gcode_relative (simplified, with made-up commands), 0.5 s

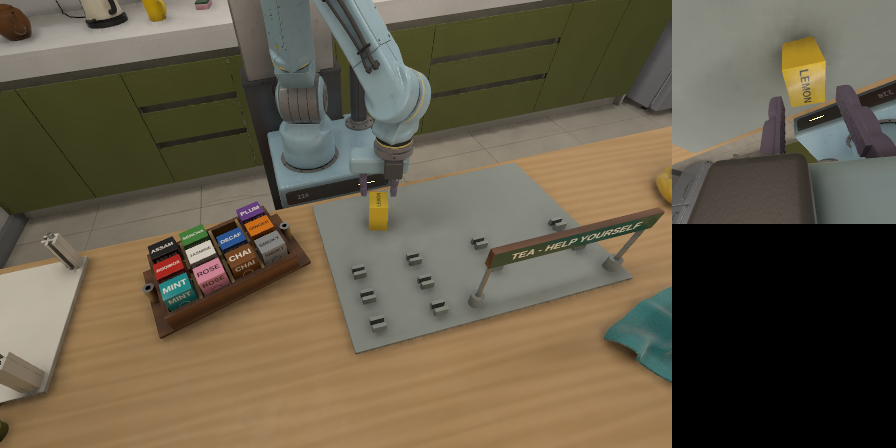R 418 108 103, 0 0 -100, -32 -95 0, 46. Base. Camera 899 -95 555, -68 12 -72, 24 97 -6

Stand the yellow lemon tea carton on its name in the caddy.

G91 G1 X0.6 Y-0.6 Z-10.6 A-0.3 B0.4 C0.0 S45.9
